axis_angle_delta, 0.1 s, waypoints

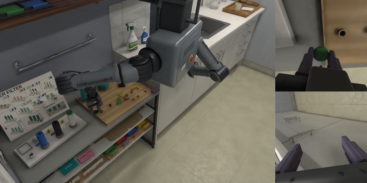R 19 -594 66, -4 -71 -70, -2 70 -71, 94. L 403 235 79, 0 0 -100, -44 -90 0, 36. Base. Camera -387 925 1118, 41 -64 -65, -84 -54 0

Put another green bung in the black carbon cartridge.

right position: -0.1 0.1 -0.1
left position: -1.0 9.0 3.9; rotation: 0.68 0.38 -0.63 0.3; gripper: 0.0
base: 0.0 0.0 0.0
